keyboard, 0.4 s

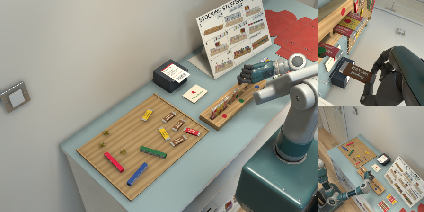R 322 991 1119, -66 38 65, -70 0 -71, 10, tips 19 29 107, 18 63 108, 7 45 65, -10 42 57, -22 41 52. Base. Camera 1149, -1 73 69, 100 2 0

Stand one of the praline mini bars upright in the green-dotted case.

> d1 f15 w3 i2 q1 l1 x10
